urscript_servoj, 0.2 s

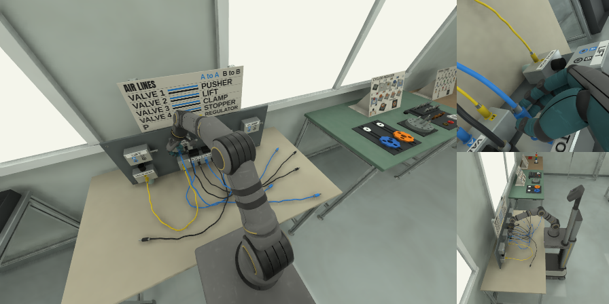R joints -3 36 11 73 16 53 -91, 578 143 222, 25 -25 -93, 5 97 -25, 9, tips 12 28 104, 21 50 106, 6 50 105. Torso joints 585. Base. Camera 14 127 759, 64 -28 -72, -40 -92 0
servoj([-0.0547, 0.6356, 0.1906, 1.2813, 0.2818, 0.9330, -1.5821])
rq_move(227)
set_thumb([0.012, 0.028, 0.104])
set_index([0.021, 0.050, 0.106])
set_middle([0.006, 0.050, 0.105])
set_torso([0.585])
set_base([0.000, 0.000, 0.0000])

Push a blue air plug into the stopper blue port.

servoj([-0.0603, 0.6672, 0.1861, 1.2283, 0.2750, 0.9541, -1.5732])
rq_move(255)
set_thumb([0.014, 0.045, 0.098])
set_index([0.018, 0.039, 0.102])
set_middle([0.005, 0.043, 0.103])
